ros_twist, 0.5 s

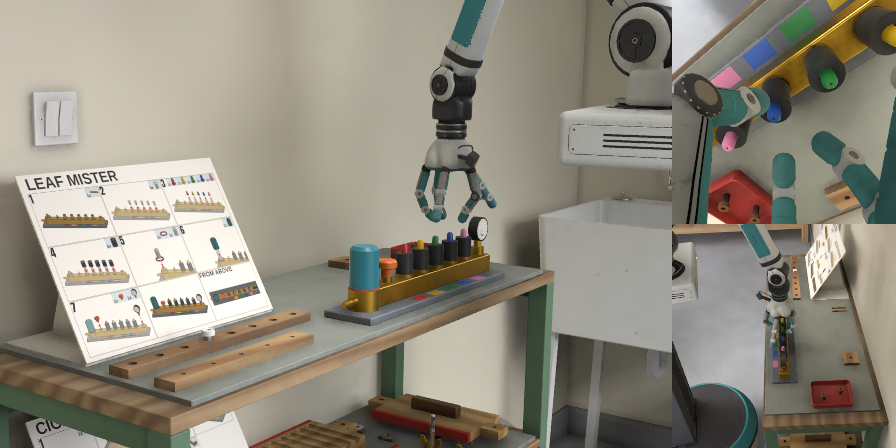R 456 -166 157, 0 0 -100, 98 -19 0, 43, tips 0 -30 146, 109 -35 133, 17 24 146, -17 24 147, -112 -37 130. Camera -163 1670 441, 42 -89 -16, -90 -43 1

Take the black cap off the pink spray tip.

twist: {linear: {x: -0.029, y: -0.124, z: -0.022}, angular: {x: 0.00, y: 0.00, z: 0.00}}
gripper: {position: 0.043}
thumb: {thumb_x: 0.000, thumb_y: 0.000, thumb_z: 0.000}
index: {index_x: 0.001, index_y: -0.001, index_z: -0.002}
middle: {middle_x: 0.000, middle_y: 0.000, middle_z: 0.000}
ring: {ring_x: 0.000, ring_y: 0.000, ring_z: 0.000}
little: {little_x: -0.002, little_y: 0.000, little_z: -0.002}
